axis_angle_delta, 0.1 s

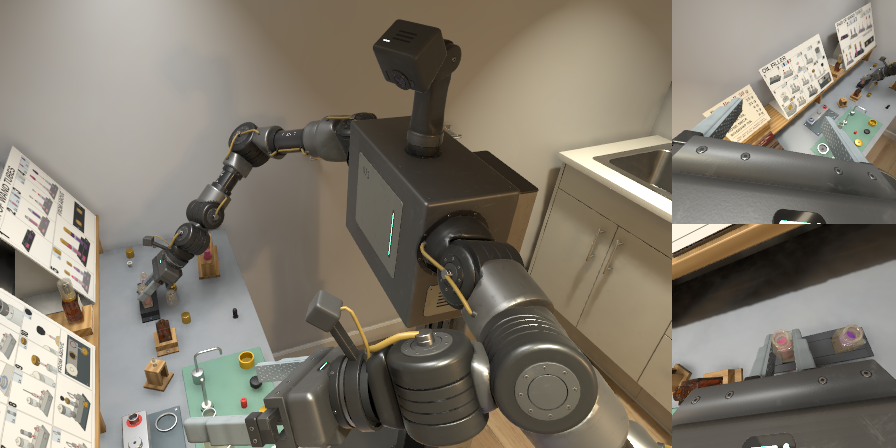R 642 -383 66, 73 12 -67, 8 -99 -9, 23. L 453 410 558, 77 -49 -42, -63 -69 -36, 110. Base. Camera 464 736 978, -27 -79 -55, -95 30 3

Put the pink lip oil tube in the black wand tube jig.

right position: 0.0 0.0 -0.5; rotation: -0.66 -0.75 0.00 3.0; gripper: 0.0
left position: 0.0 0.0 0.0
base: 0.0 0.0 0.0
